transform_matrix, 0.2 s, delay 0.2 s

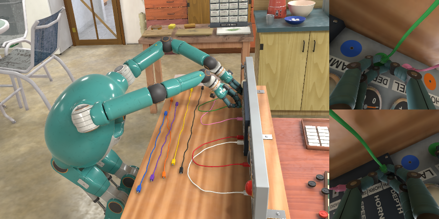R 716 195 884, 71 9 -69, 18 94 30, 0, tips 0 -10 144, 12 12 147, -12 -5 143. L 725 352 884, 71 3 -70, -32 91 -28, 0, tips 0 9 144, 12 -13 146, -12 3 142. Base. Camera 800 -1382 1717, -25 84 -47, 97 24 -8
right matrix: -0.678 0.176 0.714 0.716 0.337 0.938 0.088 0.195 -0.654 0.300 -0.695 0.884; gripper: 0.000; thumb: 0.000 -0.010 0.144; index: 0.012 0.012 0.147; middle: -0.012 -0.005 0.143
left matrix: -0.628 -0.316 0.711 0.725 -0.420 0.907 0.032 0.352 -0.655 -0.279 -0.702 0.884; gripper: 0.000; thumb: 0.000 0.009 0.144; index: 0.012 -0.013 0.146; middle: -0.012 0.003 0.142
base: 0.000 0.000 0.000

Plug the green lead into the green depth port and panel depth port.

right matrix: -0.673 0.177 0.718 0.731 0.339 0.937 0.087 0.193 -0.658 0.301 -0.690 0.879; thumb: 0.000 0.009 0.134; index: 0.012 -0.007 0.138; middle: -0.012 -0.013 0.138
left matrix: -0.625 -0.316 0.714 0.738 -0.421 0.907 0.033 0.353 -0.658 -0.280 -0.699 0.880; thumb: 0.000 -0.010 0.134; index: 0.012 0.007 0.138; middle: -0.012 0.008 0.139
